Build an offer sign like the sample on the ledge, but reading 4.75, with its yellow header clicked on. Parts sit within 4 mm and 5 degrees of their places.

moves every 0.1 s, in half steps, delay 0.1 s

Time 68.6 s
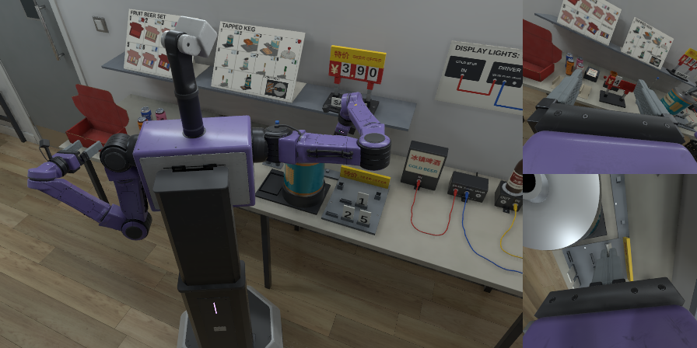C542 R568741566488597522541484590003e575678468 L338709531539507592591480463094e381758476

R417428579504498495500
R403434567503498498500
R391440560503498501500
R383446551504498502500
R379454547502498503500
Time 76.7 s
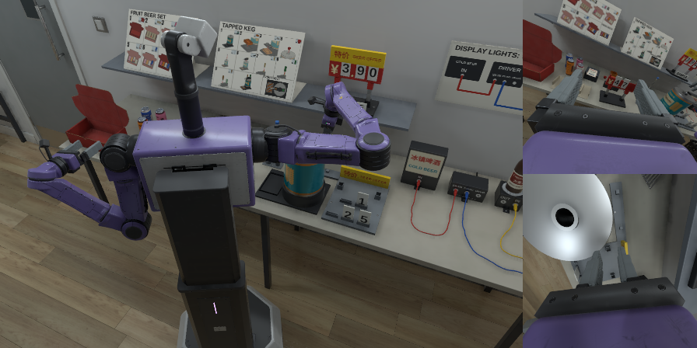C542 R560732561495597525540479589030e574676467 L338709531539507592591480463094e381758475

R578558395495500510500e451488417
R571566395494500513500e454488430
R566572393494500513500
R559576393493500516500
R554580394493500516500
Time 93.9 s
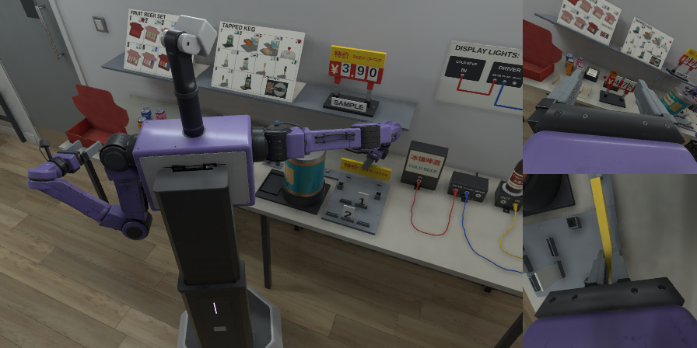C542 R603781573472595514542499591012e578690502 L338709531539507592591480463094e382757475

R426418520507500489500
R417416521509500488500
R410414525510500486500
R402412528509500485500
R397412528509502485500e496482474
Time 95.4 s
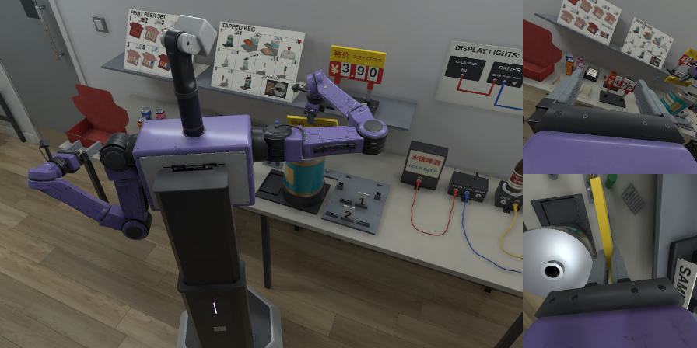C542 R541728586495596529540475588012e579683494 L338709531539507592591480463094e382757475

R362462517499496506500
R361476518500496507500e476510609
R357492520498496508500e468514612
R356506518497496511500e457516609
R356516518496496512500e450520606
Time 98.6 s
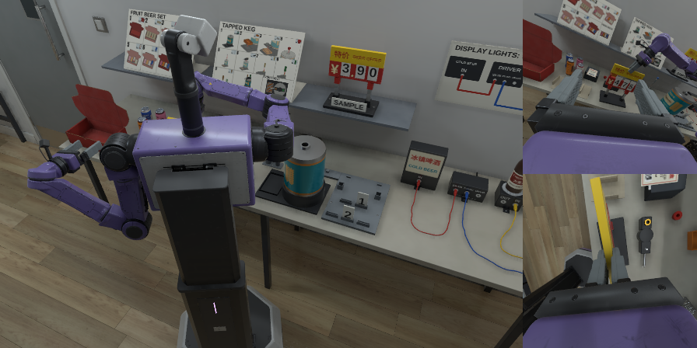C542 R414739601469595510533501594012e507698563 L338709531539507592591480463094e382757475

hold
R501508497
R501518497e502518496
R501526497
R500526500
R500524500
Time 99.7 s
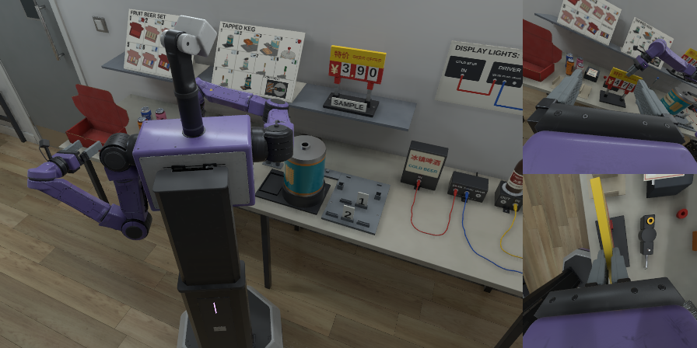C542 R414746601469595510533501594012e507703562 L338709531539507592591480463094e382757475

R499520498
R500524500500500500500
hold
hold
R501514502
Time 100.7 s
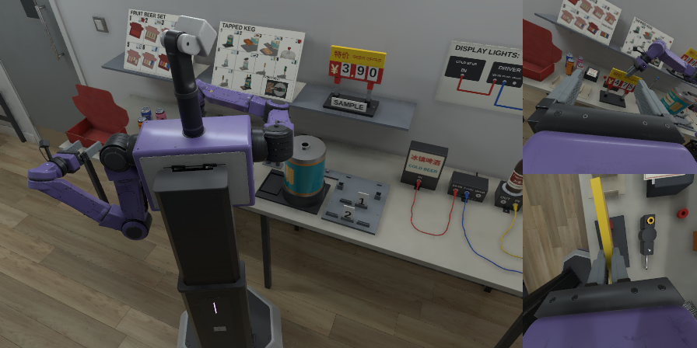C542 R414747601469595511533500594012e507703562 L337709531539507592591479463094e382758475

hold
hold
R500498500
hold
R500500500
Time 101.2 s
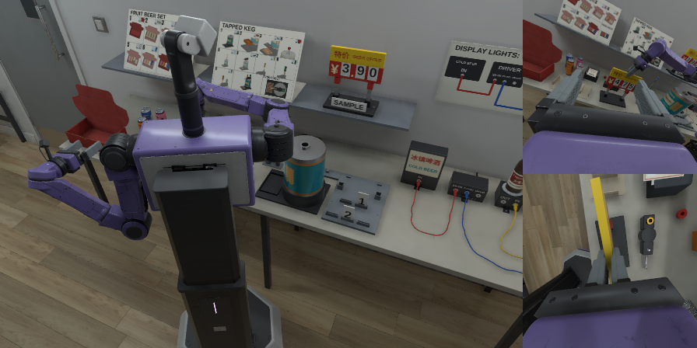C542 R414746601470595511533500594012e507702562 L338709531539507592591480463094e382757475

R502506499
R502510499500500500529
hold
R500504500
hold
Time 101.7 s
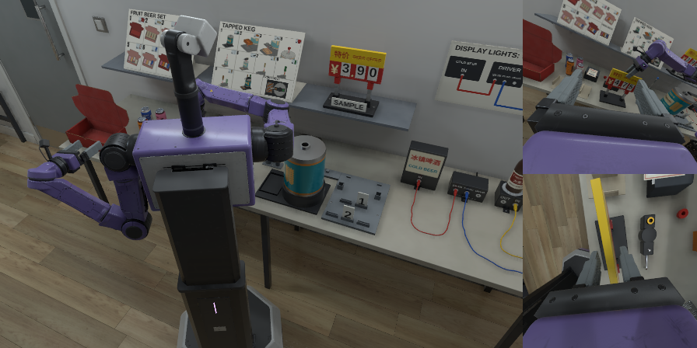C542 R414747601469595511533500594041e507703562 L338709531539507592591480463094e382757475

R500484500
R502452499
R513420494
R535406485
R557402479e555464501
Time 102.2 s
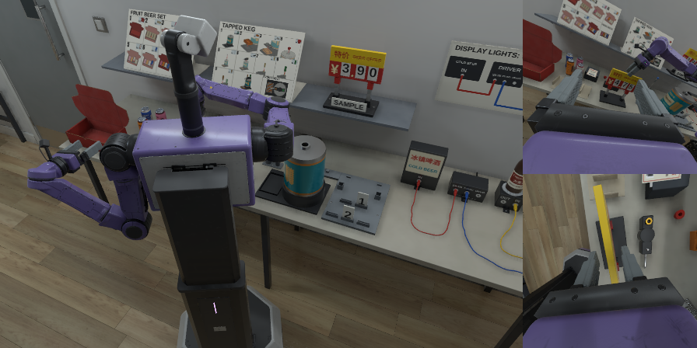C542 R414741601469595511533500594041e508699563 L337709531539507592591479463094e382757475

R576406474e569464497
R582412473
R585418471
R576428471
R562444475
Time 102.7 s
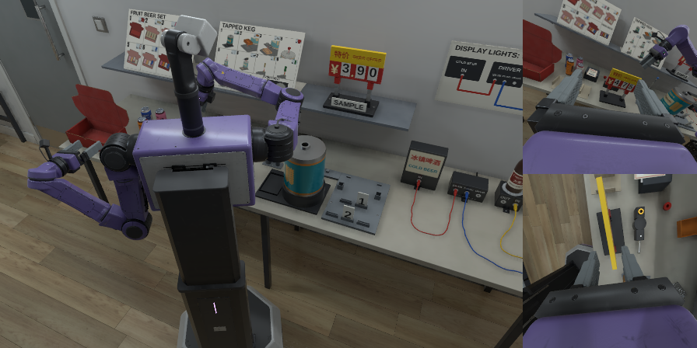C542 R429721596469594511533500594041e522691562 L338709531539507592591480463094e382757475

R542462484
R521480492
R508492497
hold
hold
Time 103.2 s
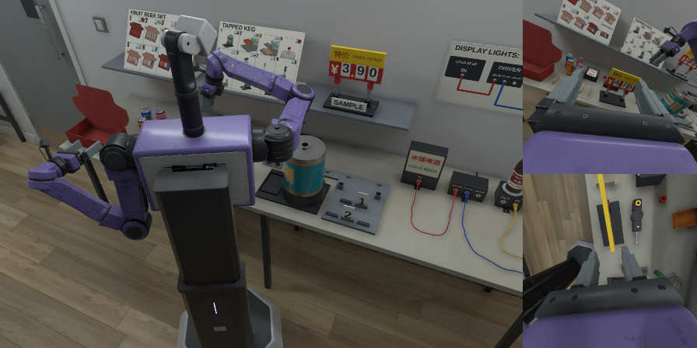C542 R437713593469595511533500594041e529687560 L338709531539507592591480463094e382757475

hold
hold
hold
hold
hold
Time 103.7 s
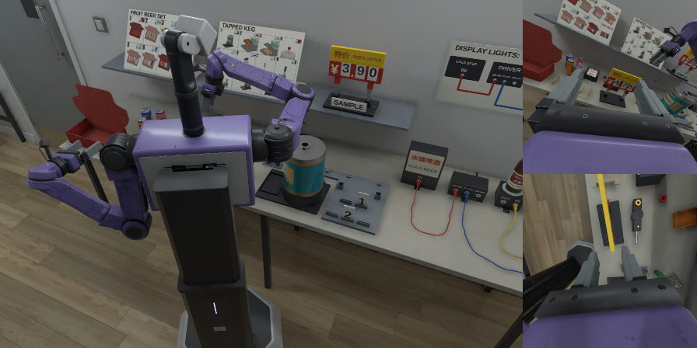C542 R437713593469595511533500594041e529687560 L338709531539507592591480463094e382757475

hold
hold
hold
hold
hold
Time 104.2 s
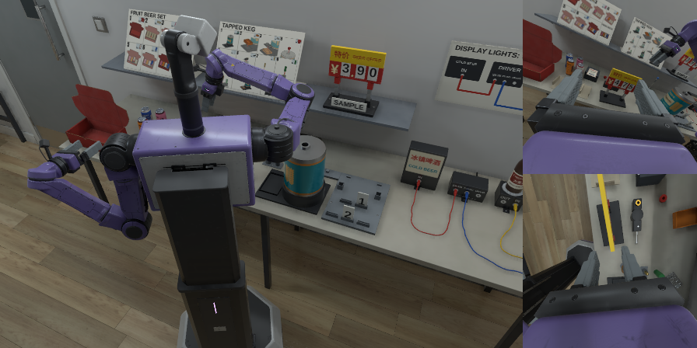C542 R437713593470595510533500594041e529687560 L338709531539507592591480463094e382757475

done
